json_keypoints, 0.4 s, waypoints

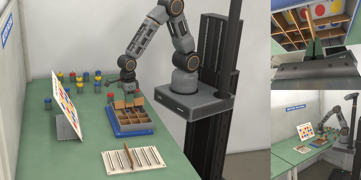R 405 0 102, -8 2 -100, -32 -95 0, 2. Base. Camera 1177 1202 770, -51 -76 -40, -84 54 3
{"arm": {"points": [415.1, -3.0, 221.9, 408.4, 10.2, 102.3, 401.4, -10.4, 102.4]}, "base": [0.0, 0.0, 0.000]}

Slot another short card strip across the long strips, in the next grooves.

{"arm": {"points": [415.5, -4.0, 211.9, 408.1, 9.3, 92.4, 401.7, -9.7, 92.4]}}
